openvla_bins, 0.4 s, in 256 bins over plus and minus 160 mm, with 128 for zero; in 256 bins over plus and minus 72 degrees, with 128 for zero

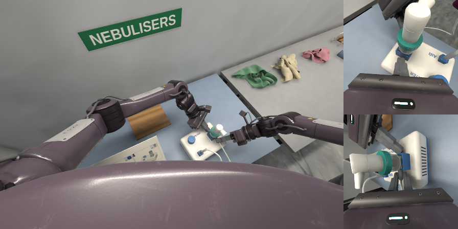R 235 127 655, -76 36 55, 59 2 81, 12. L 185 78 691, 60 66 45, -52 75 -41, 0. Base. Camera 1528, 0 -48 -88

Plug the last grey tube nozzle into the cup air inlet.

128 129 127 128 128 128 81 128 128 127 128 128 128 0 128 128 128
